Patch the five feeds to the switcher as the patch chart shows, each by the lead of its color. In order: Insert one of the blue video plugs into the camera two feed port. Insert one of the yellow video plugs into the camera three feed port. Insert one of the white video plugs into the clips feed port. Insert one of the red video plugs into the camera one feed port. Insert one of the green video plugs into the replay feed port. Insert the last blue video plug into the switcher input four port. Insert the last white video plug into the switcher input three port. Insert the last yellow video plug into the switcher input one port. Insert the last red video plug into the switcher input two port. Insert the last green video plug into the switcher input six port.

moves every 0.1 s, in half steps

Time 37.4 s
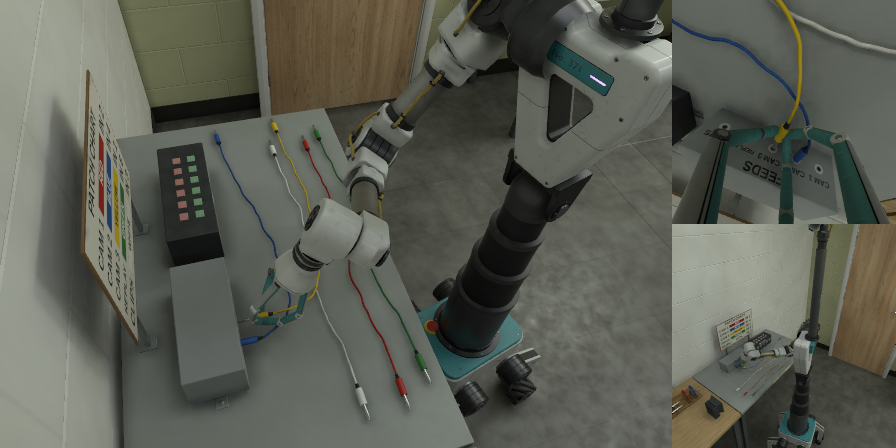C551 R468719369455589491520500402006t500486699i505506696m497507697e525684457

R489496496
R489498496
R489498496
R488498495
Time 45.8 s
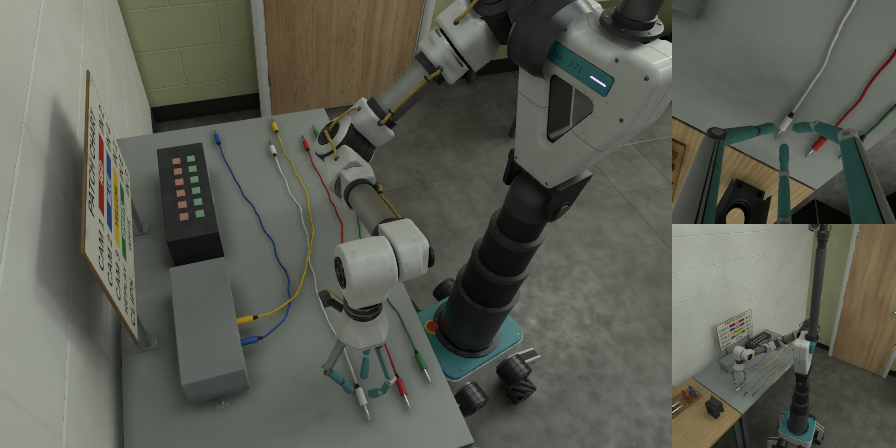C551 R517716334507597479595500531030t500478700i519511699m481511699e509667438

R510520494515500505500
R512530490523500509500
R512532487529500509500
R511532491526500509500
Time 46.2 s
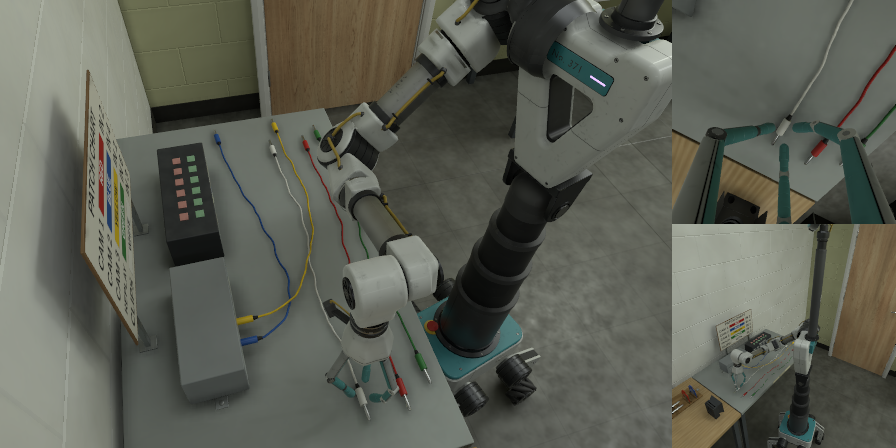C551 R518721334503599490595500531030t500478700i519511699m481511699e510666431

R506530495522500507500
R504528499
R502524499t500503500i498499500m502499500
R503518500t500506500i496498500m504497500
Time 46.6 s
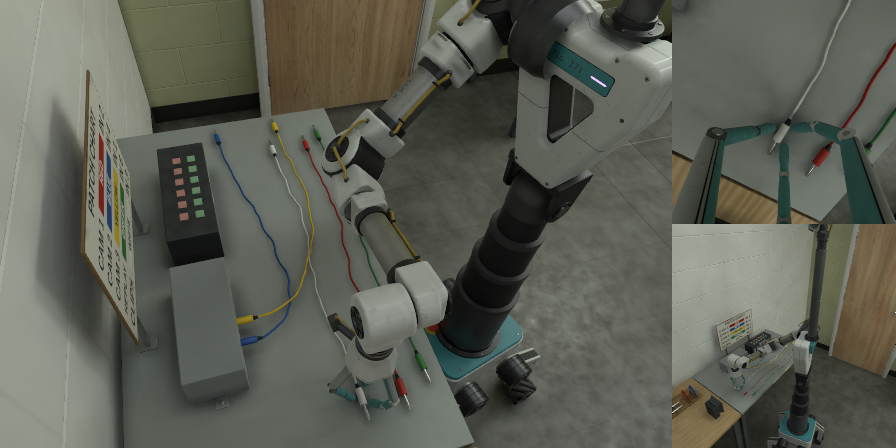C551 R519726334500600500595500531029t500479700i518511699m482511699e512664425

R503512500i496498500
Rt500506500i496497500m504498500
Rt500506500i496497500m504498500
Rt500501500i496497500m500499500
